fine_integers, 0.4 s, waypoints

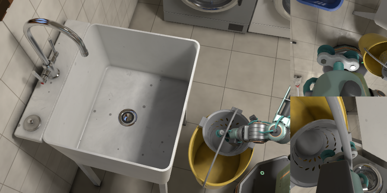R 419 -172 612, 63 -8 -77, 77 -8 63, 40. L 544 226 763, 0 0 -100, 0 -100 0, 40. Camera 507 353 1989, 19 -41 -89, -96 -26 -8
41908,-17170,61154,19065,17055,6031,4000,54402,22616,76316,-31410,1,13,4000

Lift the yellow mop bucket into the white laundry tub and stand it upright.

41822,-17148,61384,19067,17059,6024,4000,54379,22630,76321,-31413,0,3,4000
